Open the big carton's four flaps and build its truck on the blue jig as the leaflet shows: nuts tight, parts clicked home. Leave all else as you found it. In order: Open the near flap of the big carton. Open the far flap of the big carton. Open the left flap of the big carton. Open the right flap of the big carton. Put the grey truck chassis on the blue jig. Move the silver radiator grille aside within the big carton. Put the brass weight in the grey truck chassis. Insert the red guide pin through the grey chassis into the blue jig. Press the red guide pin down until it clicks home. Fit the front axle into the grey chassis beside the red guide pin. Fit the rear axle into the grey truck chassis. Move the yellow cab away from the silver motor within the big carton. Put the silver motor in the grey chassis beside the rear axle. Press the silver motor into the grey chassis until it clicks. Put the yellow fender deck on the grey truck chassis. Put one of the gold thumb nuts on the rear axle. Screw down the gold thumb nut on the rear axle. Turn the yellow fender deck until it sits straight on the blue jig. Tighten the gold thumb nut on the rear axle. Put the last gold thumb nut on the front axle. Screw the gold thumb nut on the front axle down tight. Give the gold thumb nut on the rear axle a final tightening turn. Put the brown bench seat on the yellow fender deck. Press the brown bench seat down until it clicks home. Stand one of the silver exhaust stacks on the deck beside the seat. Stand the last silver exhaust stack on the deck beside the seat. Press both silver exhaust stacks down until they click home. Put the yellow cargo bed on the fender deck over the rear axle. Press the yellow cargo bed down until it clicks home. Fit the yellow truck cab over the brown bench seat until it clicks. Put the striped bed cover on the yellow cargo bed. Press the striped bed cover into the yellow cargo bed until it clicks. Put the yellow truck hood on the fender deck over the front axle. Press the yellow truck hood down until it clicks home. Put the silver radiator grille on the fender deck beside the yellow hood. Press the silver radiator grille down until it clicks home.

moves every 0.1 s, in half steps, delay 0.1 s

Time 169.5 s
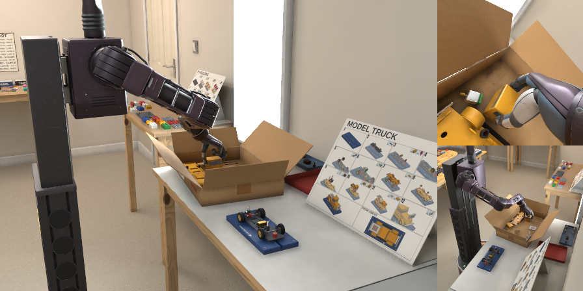C516 R496631656501600500593499536052t513508604i520573605m505573605r492534553l483533548e488568583

Rr500500498l500500498
Rm500492499r500500498l500500498
R499496496
R507482481500502500500t501517498r500500498l500501498
R515468461e539466469
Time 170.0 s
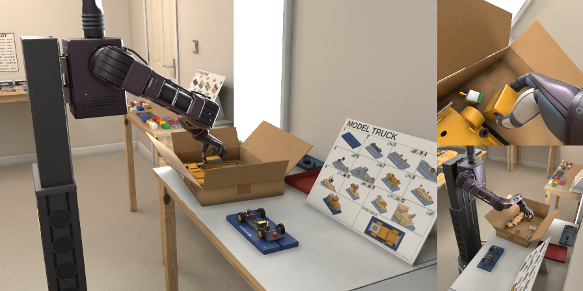C516 R496630655501600500593499536052t513507605i520572606m505572605r492533550l482533545e488568583

R527466432500502500500e559440455
R534474415500504500500m499492499r500501498l500501499e563426442
R533488413e549436445
R528502426498504500500e532460450
